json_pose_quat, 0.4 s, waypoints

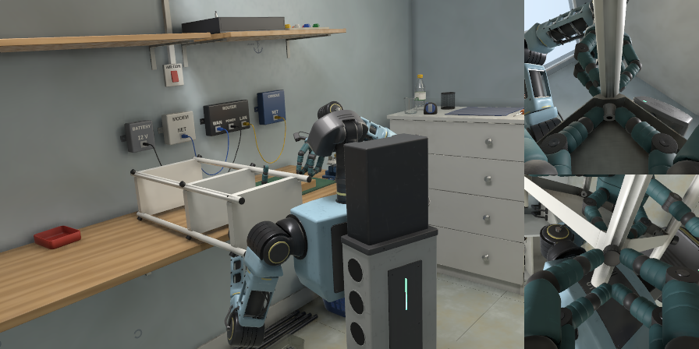R 288 -14 990, -25 64 -73, 49 -57 -67, 12, tips 18 -14 131, 19 14 131, -19 6 128, -19 -6 128. L 313 34 959, -21 -70 68, -19 71 68, 112, tips 19 92 115, 19 -92 115, -19 -14 131, -19 10 131. Base. Camera -992 760 1346, 87 -43 -23, -45 -89 -8
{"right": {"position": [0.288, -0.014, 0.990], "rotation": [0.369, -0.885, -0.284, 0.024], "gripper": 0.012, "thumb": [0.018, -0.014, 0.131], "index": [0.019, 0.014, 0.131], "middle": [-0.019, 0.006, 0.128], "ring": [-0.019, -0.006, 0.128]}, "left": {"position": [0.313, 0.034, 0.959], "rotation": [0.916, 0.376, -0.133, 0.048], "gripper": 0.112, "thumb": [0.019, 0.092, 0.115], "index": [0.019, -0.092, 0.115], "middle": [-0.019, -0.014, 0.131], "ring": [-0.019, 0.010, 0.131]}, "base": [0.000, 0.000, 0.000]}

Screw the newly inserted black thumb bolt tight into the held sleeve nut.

{"right": {"position": [0.288, -0.001, 1.002], "rotation": [0.339, -0.888, 0.215, 0.224], "gripper": 0.000, "thumb": [0.018, -0.001, 0.126], "index": [0.019, -0.006, 0.122], "middle": [-0.019, -0.004, 0.123], "ring": [-0.019, 0.005, 0.123]}, "left": {"position": [0.313, 0.034, 0.958], "rotation": [0.915, 0.377, -0.137, 0.047], "middle": [-0.019, -0.003, 0.127], "ring": [-0.019, -0.003, 0.125]}}
